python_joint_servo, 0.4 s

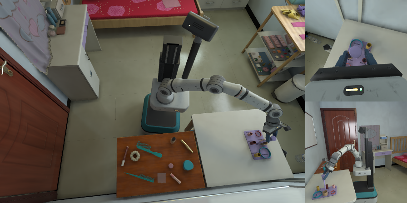R joints -69 45 55 -29 51 49, 419 709 165, 53 33 -78, 54 -84 1, 52. Torso joints 311. Base. Camera 739 -78 1194, -44 -2 -90, -9 100 2
arm.servo_j([-1.208, 0.783, 0.967, -0.504, 0.890, 0.849])
arm.gripper.move(0.052)
torso.move(0.311)
base.move(0.000, 0.000, 0.000)

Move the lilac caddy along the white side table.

arm.servo_j([-1.201, 0.809, 0.972, -0.513, 0.858, 0.862])
arm.gripper.move(0.017)
